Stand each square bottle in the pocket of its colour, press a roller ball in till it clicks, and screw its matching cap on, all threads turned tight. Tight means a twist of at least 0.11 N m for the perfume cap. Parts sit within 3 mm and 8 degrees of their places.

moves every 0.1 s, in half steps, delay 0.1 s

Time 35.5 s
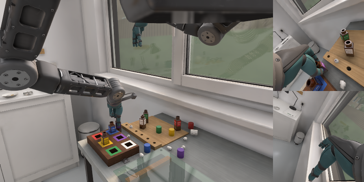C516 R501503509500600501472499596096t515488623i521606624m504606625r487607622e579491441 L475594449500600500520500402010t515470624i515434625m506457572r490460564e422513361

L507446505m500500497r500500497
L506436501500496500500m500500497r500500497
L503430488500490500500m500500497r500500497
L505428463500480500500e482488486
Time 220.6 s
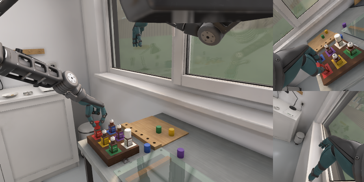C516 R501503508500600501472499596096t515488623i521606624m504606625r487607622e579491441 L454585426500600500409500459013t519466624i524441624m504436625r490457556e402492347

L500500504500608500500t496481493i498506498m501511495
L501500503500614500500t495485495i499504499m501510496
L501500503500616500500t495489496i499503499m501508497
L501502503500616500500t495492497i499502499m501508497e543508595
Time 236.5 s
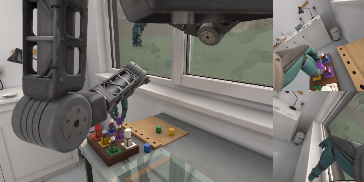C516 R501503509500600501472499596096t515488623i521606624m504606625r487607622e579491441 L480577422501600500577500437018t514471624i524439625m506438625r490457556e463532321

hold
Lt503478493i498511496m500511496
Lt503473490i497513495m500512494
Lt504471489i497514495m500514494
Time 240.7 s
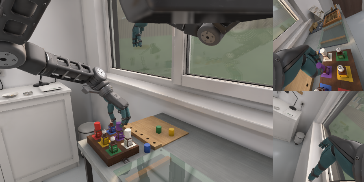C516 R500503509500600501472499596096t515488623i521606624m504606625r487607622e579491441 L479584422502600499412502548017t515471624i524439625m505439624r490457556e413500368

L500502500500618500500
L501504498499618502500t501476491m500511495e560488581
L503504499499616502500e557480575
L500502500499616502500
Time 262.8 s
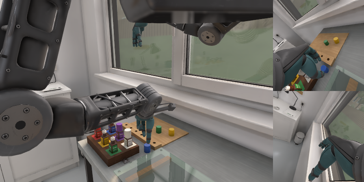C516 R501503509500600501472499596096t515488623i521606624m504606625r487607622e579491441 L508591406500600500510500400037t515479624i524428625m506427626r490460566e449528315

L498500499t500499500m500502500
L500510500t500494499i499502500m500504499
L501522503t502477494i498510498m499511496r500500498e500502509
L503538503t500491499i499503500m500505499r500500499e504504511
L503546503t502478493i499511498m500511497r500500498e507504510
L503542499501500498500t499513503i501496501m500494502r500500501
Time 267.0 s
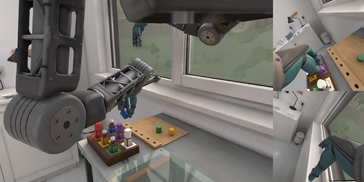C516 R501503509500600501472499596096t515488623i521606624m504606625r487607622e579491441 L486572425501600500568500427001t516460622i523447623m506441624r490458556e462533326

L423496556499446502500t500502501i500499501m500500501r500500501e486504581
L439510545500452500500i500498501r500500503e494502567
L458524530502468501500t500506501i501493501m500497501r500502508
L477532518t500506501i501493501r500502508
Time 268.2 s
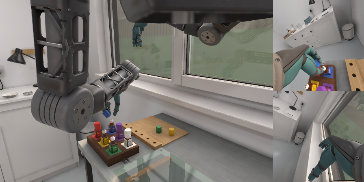C516 R501503509500600501472499596096t515488623i521606624m504606625r487607622e579491441 L469577437500600500591500459016t515469624i524438625m506437625r490460566e460533340

hold
Li500505500m500505500
Lt500497500i500505500m500505500
Lt500497500i500505500m500505500
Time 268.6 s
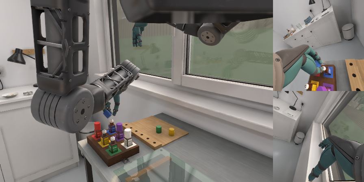C516 R501503509500600501472499596096t515488623i521606624m504606625r487607622e579491441 L469577437500600500591500459008t515465624i524442625m506442625r490460566e460533340

Lt500497500i500505500m500505500
Lt500496500i500505500m500505500
Lm500501500
Lt500496499i499502499m500502498
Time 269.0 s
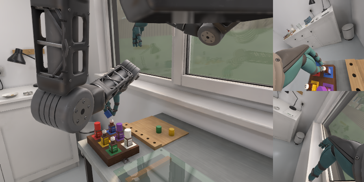C516 R501503509500600501472499596096t515488623i521606624m504606625r487607622e579491441 L469577437500600500591500459001t515463624i524447626m506447626r490460566e460533340

Lt501490496i498504498m499506496r500500497
Lt501483493i498506496m499510494
Li498507497m499510495r500500497
Lt501485494i498507497m499510495r500500497
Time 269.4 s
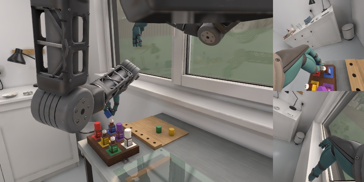C516 R501503509500600501472499596096t515488623i521606624m504606625r487607622e579491441 L469577437500600500591500459000t516459623i523450624m506448625r490459564e460533340

hold
Lr500500497
Lr500500497
hold
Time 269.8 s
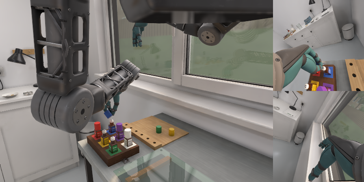C516 R501503509500600501472499596096t515488623i521606624m504606625r487607622e579491441 L469577437500600500591500459000t516459623i523451624m506449625r490459560e460533340

Lr500499497
L501500503
L508498506499500497500
L517494512497500492500t500485494r500499499
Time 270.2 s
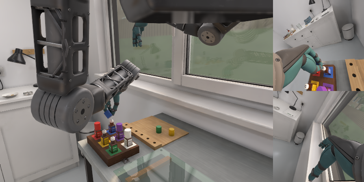C516 R501503509500600501472499596096t515488623i521606624m504606625r487607622e579491441 L470577437500600500591500459000t516459623i523451624m506449625r490458557e460533341

L526496520493502486500
L534498526491504481500e504496537
L541502531492504479500e492494547
L543506532490504478500e488492552
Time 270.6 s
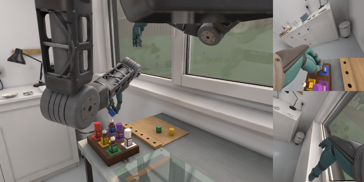C516 R501503509500600501472499596096t515488623i521606624m504606625r487607622e579491441 L476577441511599495590488458000t516459623i523451624m506448625r490458556e461533348

L546510534490504478500e488488556
L550512535490504478500e487484560
L550516535491504481500e487482560
L550518535491502481500e489480561
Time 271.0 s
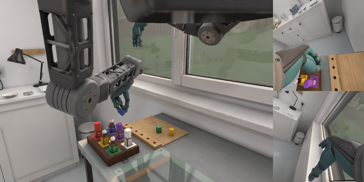C516 R501503509500600501472499596096t515488623i521606624m504606625r487607622e579491441 L487579448525596488586472457000t516459623i523451624m506448625r490458556e459530360

L550520535492502479500e497480557
L550520535490504478500e515484550
L548524534489504480500e531486544
L549528532491504481500
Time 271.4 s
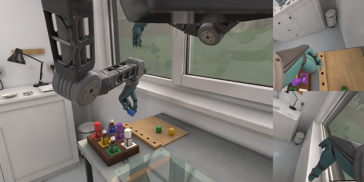C516 R500503509500600501472499596096t515488623i521606624m504606625r487607622e579491441 L497583454538590480580457457000t516459623i523451624m506448625r490458556e462526371

L548532534493502482500
L549538532493502486500e532478547
L546544529497502492500e521472551
L539548526e516470548
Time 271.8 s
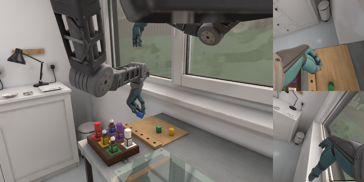C516 R501503509500600501472499596096t515488623i521606624m504606625r487607622e579491441 L508590461547584474573446459000t516459623i523451624m506448625r490458556e468522380

L524542515e511478535
L510530507e505488519
L502516501t499486494m500510495r500499499
hold
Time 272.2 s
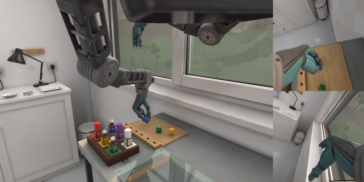C516 R501503509500600501472499596096t515488623i521606624m504606625r487607622e579491441 L512598463547584474573446459000t516459623i523451624m506448625r490458556e470519385

hold
hold
hold
L500506500
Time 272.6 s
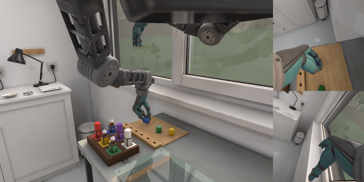C516 R501503509500600501472499596096t515488623i521606624m504606625r487607622e579491441 L513598464547584474573446458000t516459623i523451624m507448625r490457555e470519385

L500510500e499494508
L500514500501500503500e496492509
L499514502e496492509
L500514500e499496508
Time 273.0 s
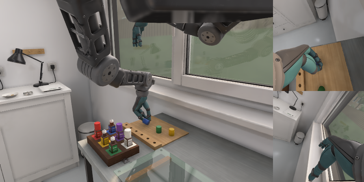C516 R501503509500600501472499596096t515488623i521606624m504606625r487607622e579491441 L513599464547584474573446458000t516459623i523451624m507448625r490457555e470518386

L500508500e497494507
hold
L499504497
hold
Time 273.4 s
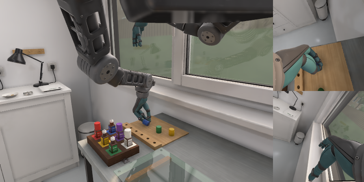C516 R500503509500600501472499596096t515488623i521606624m504606625r487607622e579491441 L513601464546585475574447458000t516459623i523451624m507449625r490457555e469517388

hold
Lt499502499i499497500m500501500
Lt499510501i499500500m500501500
Lt499516503i499502499m500501500
Lt500517502i498505497m500500499
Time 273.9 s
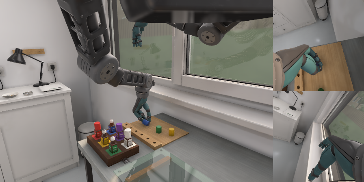C516 R500503509500600501472499596096t515488623i521606624m504606625r487607622e579491441 L512601464546585475574447458000t515465623i522451624m507449625r490457555e469517388

Lt499517501i499504498
Lt498514500i499502499m500499500
Lt497513499i500498501
Lt497510499m500501500
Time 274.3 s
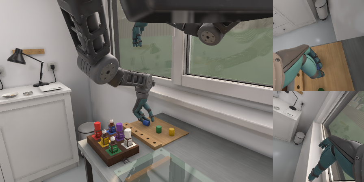C516 R501503509500600501472499596096t515488623i521606624m504606625r487607622e580491441 L513602464546585474574447458016t514483625i521455622m507449625r490457555e469517388

Lt498506499m500502500
Lt499502500m500503499
hold
Lt500499500i500497501m499503498
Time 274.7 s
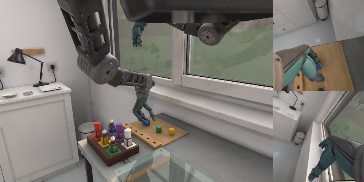C516 R501503509500600501472499596096t515488623i521606624m504606625r487607622e579491441 L513601464546585474574447458025t512492624i521454622m507449625r490457555e469517388

Lm499503498
Li500496502m499504498
Li500496502
Li500500499m501499500
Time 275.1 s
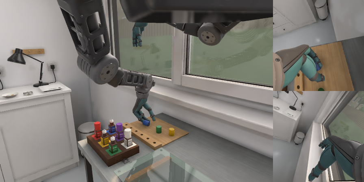C516 R501503509500600501472499596096t515488623i521606624m504606625r487607622e579491441 L513602464546585474574447458024t512491625i520454622m506450625r490457555e469517388

hold
hold
Li500498501m500501500
hold
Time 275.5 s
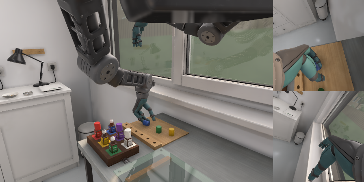C516 R501503509500600501472499596096t515488623i521606624m504606625r487607622e579491441 L513602464546585474574447458024t512491625i520455621m507449625r490457555e469517388

Lm499502499
Li500498501m499503498
hold
Li500498501m500502499
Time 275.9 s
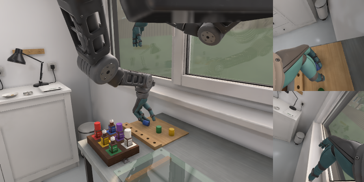C516 R501503509500600501472499596096t515488623i521606624m504606625r487607622e579491441 L513601464546585474574447458024t512491625i520454621m506449625r490457555e469517388

hold
hold
Li500497501
Lm500503499
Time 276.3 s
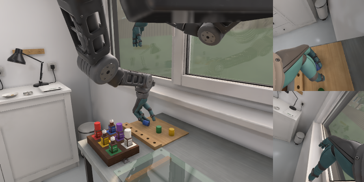C516 R501503509500600501472499596096t515488623i521606624m504606625r487607622e579491441 L513602464546585474574447458024t512491625i520454621m507449625r490457555e469517388

L500500500501500503500
L502496501505500509500
L504492500510500517500e491498505
L505490498514500528500e486490511
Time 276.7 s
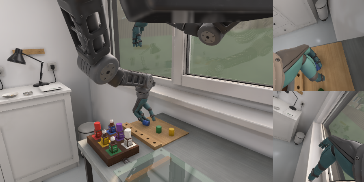C516 R501503509500600501472499596096t515488623i521606624m504606625r487607622e579491441 L513601464543587476576451457024t512491625i520454621m507449625r490457555e469517388

L503490497518500534500i501496502m499504498e493486516
L506492496518500534500e505486518
L506496496516500529500e512486516
L504498500511500520500i500497501
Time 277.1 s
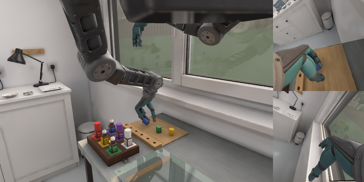C516 R500503509500600501472499596096t515488623i521606624m504606625r487607622e579491441 L513600463525596486584472453024t512491625i521454622m506450625r490457555e468515390

L502500501506500511500m500502499
hold
hold
hold
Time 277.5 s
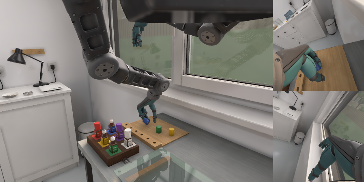C516 R501503509500600501472499596096t515488623i521606624m504606625r487607622e579491441 L513600464515599492586483452024t512491625i521453622m506451624r490457555e471513392

Li500494502m501499501
Li500496501
Li499495501
Li499495501m500501499
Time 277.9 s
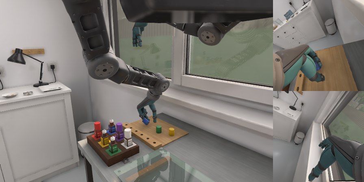C516 R501503509500600501472499596096t515488623i521606624m504606625r487607622e579491441 L513600464515598492586483452026t512491625i521451622m507448626r490457555e471513392

Li499494501
Li499493502
Li499492503
Lt500499499i499492503
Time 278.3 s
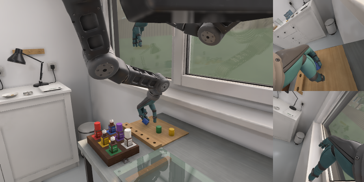C516 R501503509500600501472499596096t515488623i521606624m504606625r487607622e580491441 L513600464515598492586483452028t512491624i520449622m507446626r490457555e471513392

Li499492503
Li499492502m500502499
Li499492503
Li499492503m500503499
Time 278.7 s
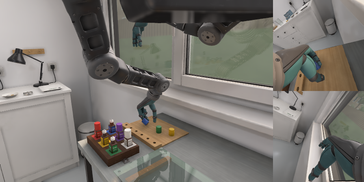C516 R501503509500600501472499596096t515488623i521606624m504606625r487607622e580491441 L513600464515598492586483452029t512490624i520447623m507444627r490457555e471513392

Li499492503
hold
Li500494501m500503499
Li499496500m499496500
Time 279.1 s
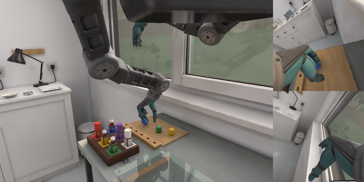C516 R501503509500600501472499596096t515488623i521606624m504606625r487607622e579491441 L513600464515598492586483452031t512490624i520445624m507443628r490457555e471513392

hold
Li498496500
Li498496500m499499500
Li498496500m499499500
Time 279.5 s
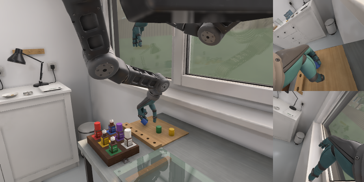C516 R501503509500600501472499596096t515488623i521606624m504606625r487607622e579491441 L513600464515598492586483452035t512490623i519441624m505439628r490457555e471513392

Li498496500m499498500
Li499496499
Li499496499m499498499
Li500496500
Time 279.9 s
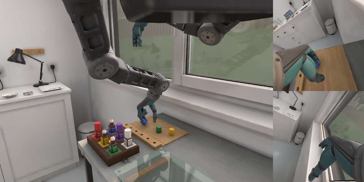C516 R501503509500600501472499596096t515488623i521606624m504606625r487607622e579491441 L513600464515598492586483452038t512490623i518438623m504436628r490457555e471513392

Li501493501m499498499
Li502492502
Li502492502m499499500
Li502491502m499498500
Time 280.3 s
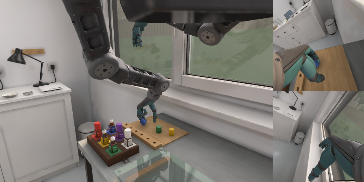C516 R501503509500600501472499596096t515488623i521606624m504606625r487607622e579491441 L513600464515598492586483452043t512490623i519431624m503433627r490457555e471513392

Li500492501m499498500
Li499494500
Lt500501500i499493500
Li500492500
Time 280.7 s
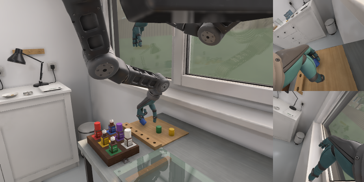C516 R501503509500600501472499596096t515488623i521606624m504606625r487607622e579491441 L513600464515598492586483452048t512490623i519422625m502431627r490457555e471513392

Lt500502500i501491500
Lt500502501i502491500
hold
Li501497500
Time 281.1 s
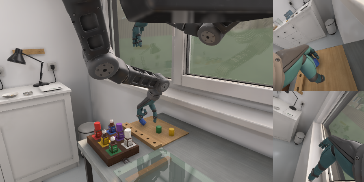C516 R501503509500600501472499596096t515488623i521606624m504606625r487607622e579491441 L513600464515598492586483452056t512492624i520411625m501431627r490457555e471513392

hold
hold
hold
hold
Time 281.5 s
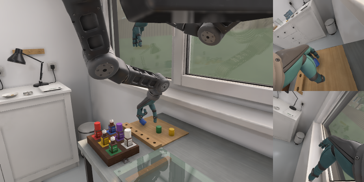C516 R501503509500600501472499596096t515488623i521606624m504606625r487607622e579491441 L513600464515598492586483452057t512493624i521409625m501431627r490457555e471513392

hold
hold
hold
hold
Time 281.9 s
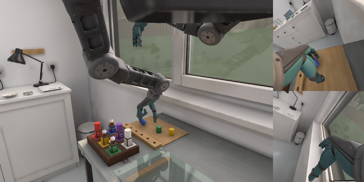C516 R501503509500600501472499596096t515488623i521606624m504606625r487607622e579491441 L513600464515598492586483452057t512493624i521409625m501431627r490457555e471513392

hold
hold
hold
hold
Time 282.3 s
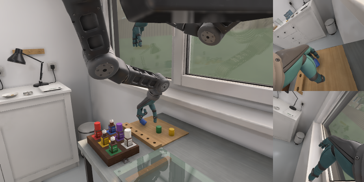C516 R501503509500600501472499596096t515488623i521606624m504606625r487607622e579491441 L513600464515598492586483452057t512493624i521409625m501431627r490457555e471513392

hold
hold
hold
hold
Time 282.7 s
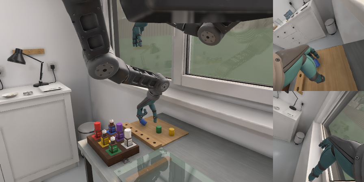C516 R501503509500600501472499596096t515488623i521606624m504606625r487607622e579491441 L513600464515598492586483452057t512493624i521409625m501431627r490457555e471513392

hold
hold
hold
hold
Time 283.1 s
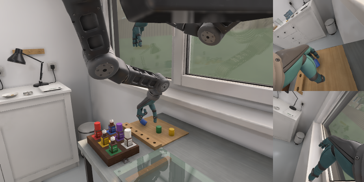C516 R501503509500600501472499596096t515488623i521606624m504606625r487607622e579491441 L513600464515598492586483452057t512493624i521409625m501431627r490457555e471513392

hold
hold
hold
hold
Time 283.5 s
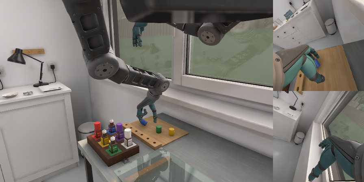C516 R501503509500600501472499596096t515488623i521606624m504606625r487607622e579491441 L513600464515598492586483452057t512493624i521409625m501431627r490457555e471513392

hold
hold
hold
hold
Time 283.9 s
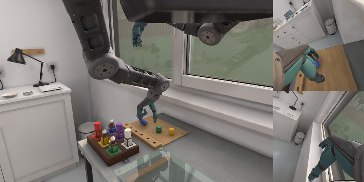C516 R501503509500600501472499596096t515488623i521606624m504606625r487607622e579491441 L513600464515598492586483452057t512493624i521409625m501431627r490457555e471513392

hold
hold
hold
hold
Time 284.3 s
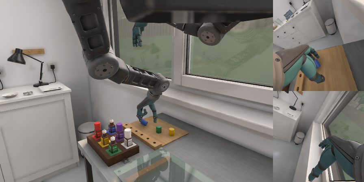C516 R501503509500600501472499596096t515488623i521606624m504606625r487607622e579491441 L513600464515598492586483452057t512493624i521409625m501431627r490457555e471513392

hold
L497500501e494494508
L495502502e493490512
L491502505e493490510
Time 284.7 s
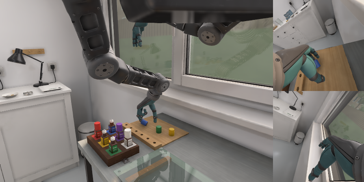C516 R501503509500600501472499596096t515488623i521606624m504606625r487607622e579491441 L513600463515598492586483452057t512493624i521409625m501431627r490457555e470513392

L490502507e496490509
L487502510
L484500512
L484500512
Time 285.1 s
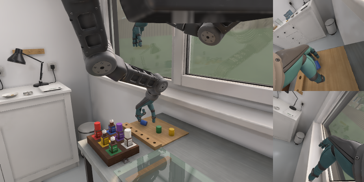C516 R501503509500600501472499596096t515488623i521606624m504606625r487607622e579491441 L511600465515598492586483452057t512493624i521409625m501431627r490457555e469511394

L484496511
L487492510
L490486509
L493476506
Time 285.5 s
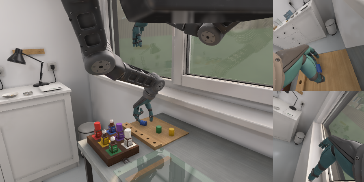C516 R501503509500600501472499596096t515488623i521606624m504606625r487607622e579491441 L507599467515598492586483452057t512493624i521409625m501431627r490457555e468510395

L497468503
L500466500
L502468496
L506474496
